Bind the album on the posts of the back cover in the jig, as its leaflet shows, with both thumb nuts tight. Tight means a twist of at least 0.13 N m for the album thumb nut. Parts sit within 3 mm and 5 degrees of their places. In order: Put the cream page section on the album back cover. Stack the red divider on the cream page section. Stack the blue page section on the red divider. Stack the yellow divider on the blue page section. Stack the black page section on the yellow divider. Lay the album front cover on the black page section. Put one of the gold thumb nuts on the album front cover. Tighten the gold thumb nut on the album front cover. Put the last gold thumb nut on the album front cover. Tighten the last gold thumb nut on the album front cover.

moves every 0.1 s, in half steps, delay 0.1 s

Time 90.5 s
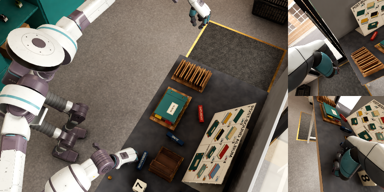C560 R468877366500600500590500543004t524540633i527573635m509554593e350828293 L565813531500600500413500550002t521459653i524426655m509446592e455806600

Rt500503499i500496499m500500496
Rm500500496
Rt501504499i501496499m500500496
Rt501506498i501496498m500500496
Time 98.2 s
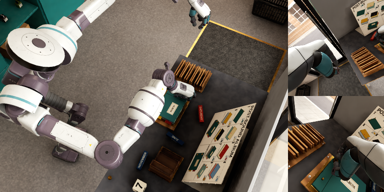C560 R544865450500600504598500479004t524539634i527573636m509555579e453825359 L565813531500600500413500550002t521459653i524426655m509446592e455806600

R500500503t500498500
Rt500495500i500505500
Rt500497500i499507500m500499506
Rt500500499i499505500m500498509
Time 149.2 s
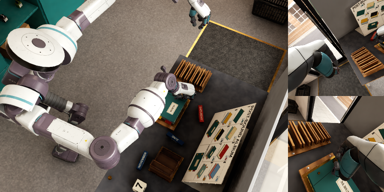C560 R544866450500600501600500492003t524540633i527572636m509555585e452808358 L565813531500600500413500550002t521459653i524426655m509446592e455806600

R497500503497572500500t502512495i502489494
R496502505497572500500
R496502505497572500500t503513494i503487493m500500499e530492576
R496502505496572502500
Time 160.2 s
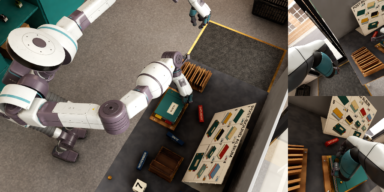C560 R543867451499600499563500423010t524537634i526580635m509554592e457794379 L565812532500600500413500550002t521459653i524426655m509446592e456806600

R504500498503384500500e458518380
R504500498503390500500e459524394
R503498500506400500500
R503500500506408500500e470538427
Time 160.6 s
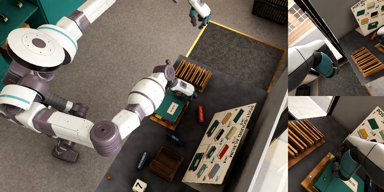C560 R544867451499600497600500491009t524538634i526579635m509554593e450798359 L565813531500600500413500550002t521459653i524426655m509446592e456806600

R504500498506416500500
R504500498504422501500e486542461
R504498501504426501500
R503498503504428501500
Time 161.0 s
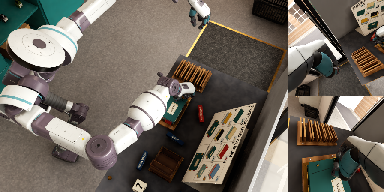C560 R544867451500600498588501548008t524538634i526579635m509554593e447806351 L565812531500600500413500550002t521459653i524426655m509446592e456807600

R500502503503430503500
R502502501503430503500e517586517
R502500504502424501500e524610536
R500502503503416503500e532610561
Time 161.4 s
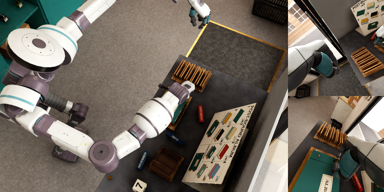C560 R545866451500600499554501584008t524538634i526579635m509554593e451823354 L565812531500600500413500550002t521459653i524426655m509446592e455806600

R499506504503416503500
R500502503502442501500
hold
R497498500
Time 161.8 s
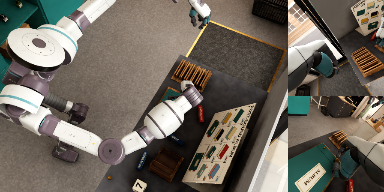C560 R545867452501600500509500600009t524538634i526579635m509554593e455832364 L565813531500600500413500550002t521459653i524426655m509446592e456806600

hold
R500500500
Rt500502500i500497500
R503500503t500504500i501495500
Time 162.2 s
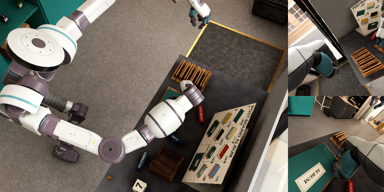C560 R545867452500600500509500600008t524538634i526579635m509554593e455832365 L565813531500600500413500550002t521459653i524426655m509446592e456806600

R505500504i501495500
Rt500499500i501495500
R500502503500502500500i501495500
Rt500499499i500495500
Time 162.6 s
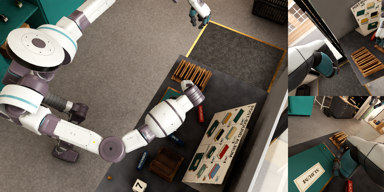C560 R545866452500600500509500600005t524538634i527573636m509554593e456831365 L565812531500600500413500550002t521459653i524426655m509446592e456806600

Rt500504498i500498499
R500502500500502500500t500506498i500499498m500500498
Rt500507498i500498498m500500497
hold
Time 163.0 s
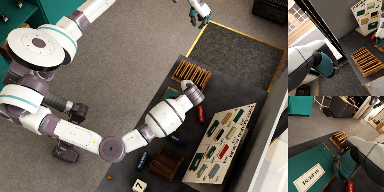C560 R545867452500600500511500599004t524538633i527571635m509554591e456832365 L565813531500600500413500550002t521459653i524426655m509446592e456806600

Ri501496499m500500498
R502500501500502500500
Rt501507498i501495498m500500498
R502502501500502500500
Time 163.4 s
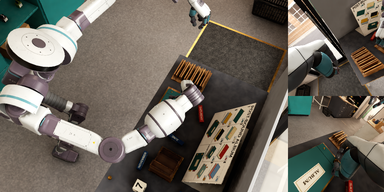C560 R545866452500600500512500599004t524539634i527571635m509554589e455832365 L565813531500600500413500550002t521459653i524426655m509446592e456806600

hold
R500502500500502500500t501508497i501494497m500500498
R500502500500504500500
R502502501500506500500t501510496i501493496
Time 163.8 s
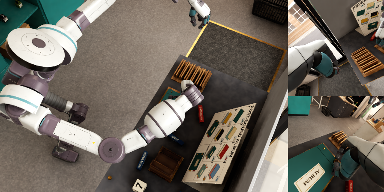C560 R545866452500600500513500599004t524539634i527571635m509554586e455832364 L565813531500600500413500550002t521459653i524426655m509446592e456806600

R502502501500510500500
R500502500500518500500
R500502500500526500500t502511496i502491496m500500498
R501502498500532500500
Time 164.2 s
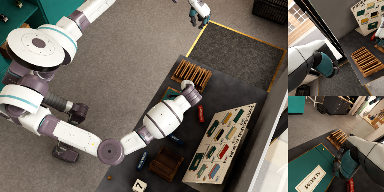C560 R545866452500600500525500597003t522539634i527571635m509554586e454831361 L565813531500600500413500550002t521459653i524426655m509446592e456806600

R501502498500540500500t504512495i502490495e483488467
R501502498500548500500
R498502499498554499500t504513495m500500499
R498502499498558499500t505514494e483472467
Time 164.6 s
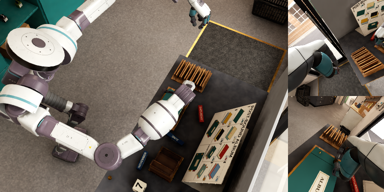C560 R545866452499600500554501584003t521539634i528570635m509554584e451828355 L565813531500600500413500550002t521459653i524426655m509446592e455806600

R500502497500558500500t506515494i502489494m500501498
R498502496501558498500
R500502497500552497500e494472489
R498502499498538499500t508516493i501487493m500500499
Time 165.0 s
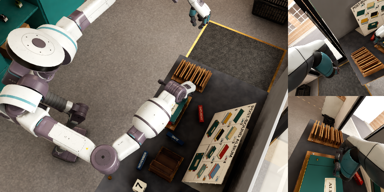C560 R545866451500600500582500557003t520539634i529571636m509555582e449822351 L565813531500600500413500550002t521459653i524426655m509446592e456806600

R498502499498526499500
R500504497500520500500t508517492i500486492m500500499
R501500498500496500500t509518492i500485491m500500499
hold
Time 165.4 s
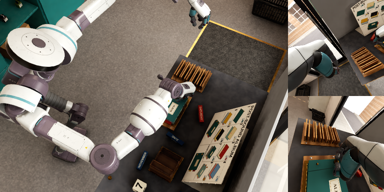C560 R545866451500600500588500548003t521539634i527571636m509555581e449821351 L565813531500600500413500550002t521459653i524426655m509446592e455806600

R501502498
R500502500500502500500t507519490m500500499
Rt507520490i504484490
R500502500500504500500
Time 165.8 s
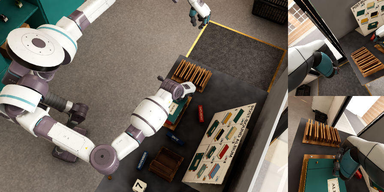C560 R545866451500600500586500551003t522539634i527571636m509555580e449821351 L565813531500600500413500550002t521459653i524426655m509446592e456806600

R500502500500512500500
R500502500500524500500
R500500500500540500500m500501499
R499500502500550500500e508474515
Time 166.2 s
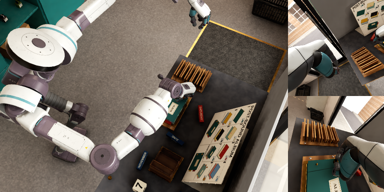C560 R545866451500600500593500537003t522539634i527571636m509556580e449820351 L565813531500600500413500550002t521459653i524426655m509446592e456806600

R497500503498554499500
R497500503497554500500
R497502503497554500500
R498500506498554499500
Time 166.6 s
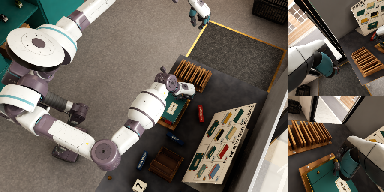C560 R544866450499600500600501500003t520540634i527570635m509556579e451816356 L565812531500600500413500550002t521459653i524426655m509446592e456806600

R498500506498554499500e520484541
R498500506497554500500
R496500507497554500500
R498500509497550500500t511520490
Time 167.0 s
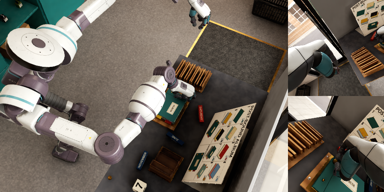C560 R544866450500600501593501463003t519540634i527571635m509556579e455814363 L565812531500600500413500550002t521459653i524426655m509446592e456806600

R498500509497532500500e516490537
R499500510497514500500
hold
hold
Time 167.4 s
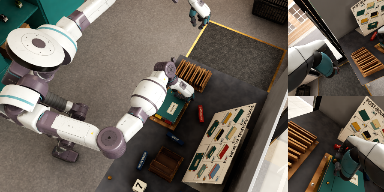C560 R544866450499600500587500450002t518541634i527570635m509556579e456813367 L565812531500600500413500550002t521459653i524426655m509446592e456806600

R502500501500500500500
Rt514520490i503485492
hold
hold
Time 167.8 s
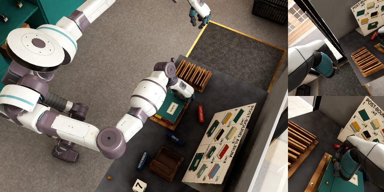C560 R543866449499600500587501450002t522540634i531570636m509556579e456813366 L565812531500600500413500550002t521459653i524426655m509446592e455806600

Rt510520489i500483490
hold
hold
Rt512520489i503487492
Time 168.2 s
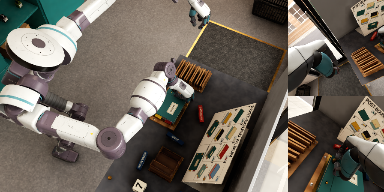C560 R543866449499600500587500451002t521540634i527570635m509556579e456813366 L565812531500600500413500550002t521459653i524426655m509446592e456806600

R502502510500500500500t508513493i502491495
R504502514500498500500t502503499i500498499
R504502517500494500500t499499500i499500500
R504502517500492500500t500499500i500501500
R502502510500494500500t501498500
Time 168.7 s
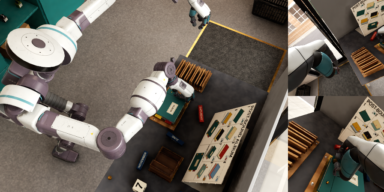C560 R544866451500600500589500454004t520540634i527572636m509556579e456814367 L565813531500600500413500550002t521459653i524426655m509446592e455806600

Ri500500499
Rt501496500i500502499
R499500502500502500500t502493500i499508499m500499505
R499492502500506500500t502492500i498513499m500498509
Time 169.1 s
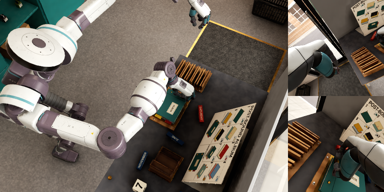C560 R544866451499600500589501454010t522535634i527576635m509556580e456814367 L565813531500600500413500550002t521459653i524426655m509446592e455806600

R500474500500508500500t502497499i499508500m500498509
R494452495500504500500m500500507
R473438477500492500500t501502499m500500505e480464465
R451432455500480500500e460462426
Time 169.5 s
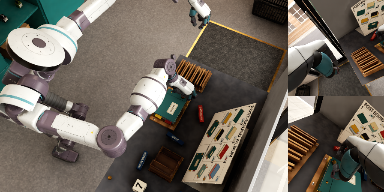C560 R542858450500600500588500453016t524532633i526584635m509554591e455810365 L565813532500600500413500550002t521459653i524426655m509446592e455806600

R433432440500472500500e448466408
R427438435500468500500m500500501e440480401
R425444430502468501500e430486395
R425456425500470503500e424490398
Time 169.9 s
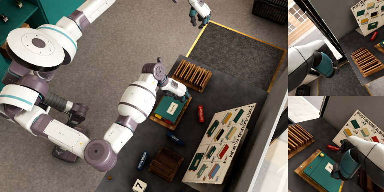C560 R527845436501600500596499473015t524533633i526584635m509554593e443804345 L565813531500600500413500550002t521459653i524426655m509446592e456806600

R424466419500472503500e419498401
R424476414500474503500e412504403
R425488409503476503500e406514406
R426498408503478503500e399522408
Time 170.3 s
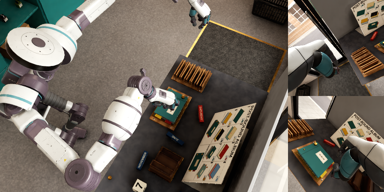C560 R512840419501600500600499491015t524533633i526584635m509554593e425805325 L565812531500600500413500550002t521459653i524426655m509446592e455806600

R428508406500480503500e397524417
R432508404500482503500e392522423
R431512406500484503500e388528428
R432516404502484501500e383528436
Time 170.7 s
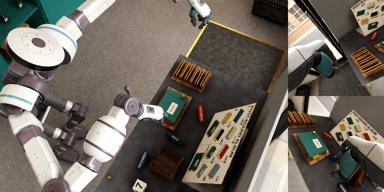C560 R497842400500600500600500504015t524533633i526584635m509554593e403810308 L565813531500600500413500550002t521459653i524426655m509446592e456806600

R435518404502484501500e381524445 Le501500498
R435522404502486501500e379526451
R431528406500486503500e376528457 Le503508500
R433522406502486501500e373522467
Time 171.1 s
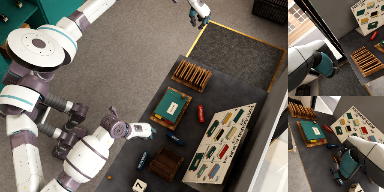C560 R484846380500600500599500515015t524533633i526584635m509554593e378816297 L565813531500600500413500550002t521459653i524426655m509446592e456807600

R431522409502486501500e373516476
R429532410500486503500
R430532413500484500500
R429538417502484501500
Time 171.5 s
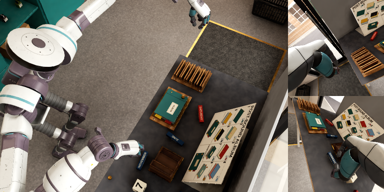C560 R469852362500600500597500526015t524533633i526584635m509554593e351820293 L565813531500600500413500550002t521459653i524426655m509446592e456806600

R425546425502482501500
R424554435499482502500
R422564446499482502500
R432568463502484501500
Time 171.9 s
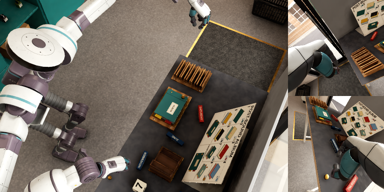C560 R454863348500600500593500538015t524533633i526584635m509554593e327822294 L565813531500600500413500550002t521459653i524426655m509446592e456806600

R456564478502490501500
R481550492
R497528497
hold
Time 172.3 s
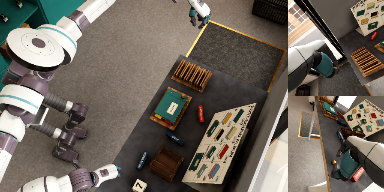C560 R448873345500600500591500542015t524533633i526584635m509554593e319822296 L565813531500600500413500550002t521459653i524426655m509446592e456806600

R500500500
hold
hold
hold
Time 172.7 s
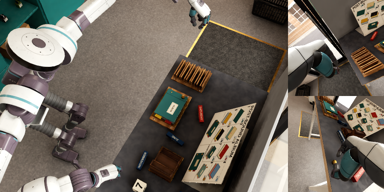C560 R448873345500600500591500542015t524533633i526584635m509554593e319822296 L565813531500600500413500550002t521459653i524426655m509446592e456806600

R501500498
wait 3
R500502500
R501508498
R503512500
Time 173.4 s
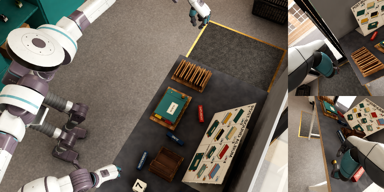C560 R448873345500600500591500542015t524533633i526584635m509554593e319822296 L565813531500600500413500550002t521459653i524426655m509446592e456806600

R503512500
R500512500
R500512500
R500512500
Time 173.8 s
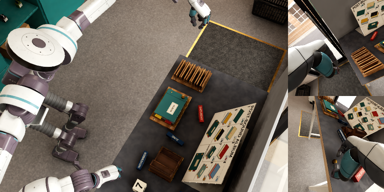C560 R448876345500600500591500542015t524533633i526584635m509554593e319822296 L565813531500600500413500550002t521459653i524426655m509446592e456806600

R500512500
R500512500
R500512500
R500512500
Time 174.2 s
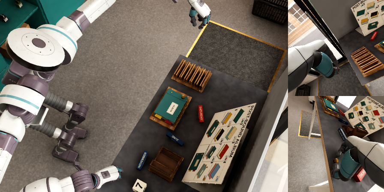C560 R448878345500600500591500542015t524533633i526583635m509554593e319822296 L565813531500600500413500550002t521459653i524426655m509446592e456806600

R500500500i500500501
hold
hold
hold
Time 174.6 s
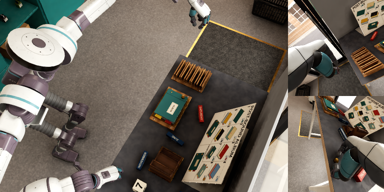C560 R448878345500600500591500542015t524533633i526583635m509554593e319822296 L565813531500600500413500550002t521459653i524426655m509446592e456806600

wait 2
R497496500t500502500i500498500
R499494502t500505500i500495500
R499494502
Ri501495500
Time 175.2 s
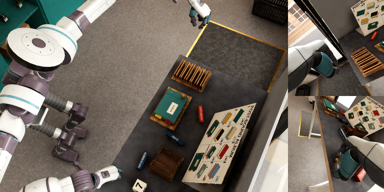C560 R448877345500600500591500542009t524537633i526579635m509554593e319822296 L565813531500600500413500550002t521459653i524426655m509446592e456806600

Ri501495500
Rt500501500i501495500
R500498500t500502500i500495500
Rt500503500i500495500
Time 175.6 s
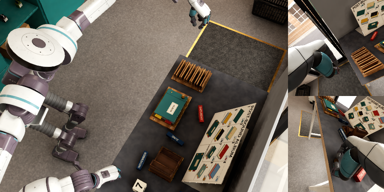C560 R448877345500600500591500542004t524539633i527573635m509554593e319822296 L565813531500600500413500550002t521459653i524426655m509446592e456806600

Rt500501500i500501500
Rt500501499i500499499
Rt501502498i501497498m500500497
Rm500499496
Rt501504499i501496499m500500496
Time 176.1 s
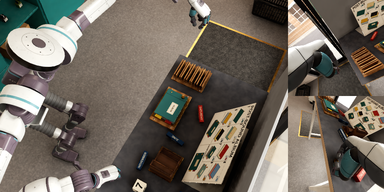C560 R448877345500600500591500542003t524539633i527572635m509554591e319822296 L565813531500600500413500550002t521459653i524426655m509446592e456806600

Rt500505499m500500496
Rt500506498i500495498m500500496
Rt500507498i501494498m500500496
R500500500i501494497m500500496
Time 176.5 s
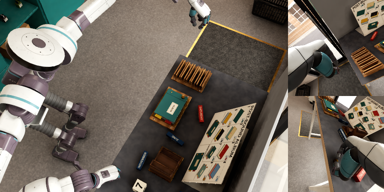C560 R448877345500600500591500542003t524540633i527572636m509554586e319822296 L565813531500600500413500550002t521459653i524426655m509446592e456806600

R500494500m500500496
R500488500
R500482500m500501497
R502480501
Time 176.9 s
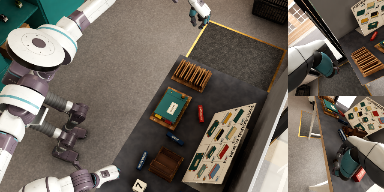C560 R448875345500600500591500542003t524540634i527572636m509554581e319822296 L565813531500600500413500550002t521459653i524426655m509446592e456806600

R506472505
R514462515m500501499
R532448536
R551436557
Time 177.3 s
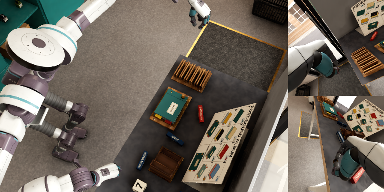C560 R450869347500600500591500542003t524540634i527572636m509555579e324822295 L565812531500600500413500550002t521459653i524426655m509446592e456806600

R563430568
R563432570
R564436573e613492494
R564442576e618486501
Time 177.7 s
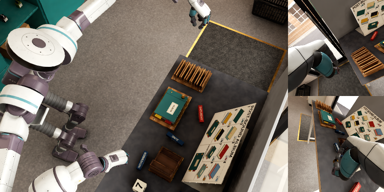C560 R462855361499600500591500542004t524540634i527572636m509556579e346822293 L565813531500600500413500550002t521459653i524426655m509446592e456806600

R567448581e623484508
R568460587e624488515
R568472590e624488522
R566482591e618486528
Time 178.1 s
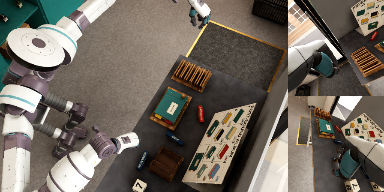C560 R476845378499600500591501542004t524540634i527572636m509556579e372819296 L565813531500600500413500550002t521459653i524426655m509446592e456807600

R567490594e618488535
R565496596e615492541
R565506596e610496544
R565508596e604490550
